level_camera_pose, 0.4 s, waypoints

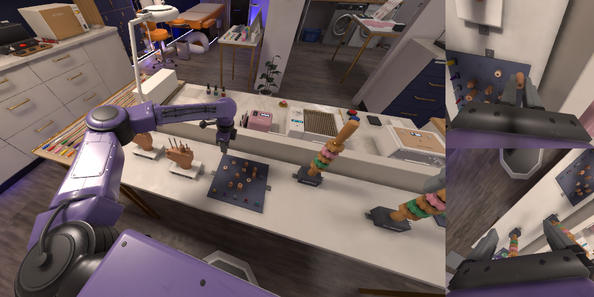R 373 224 75, 0 100 0, -65 0 76, 94. L 10 528 449, 0 100 0, 29 0 96, 18. Base. Camera 618, 0 76 65, 100 0 0
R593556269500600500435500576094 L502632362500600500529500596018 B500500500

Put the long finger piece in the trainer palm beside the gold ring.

L472598354500600500529500596010
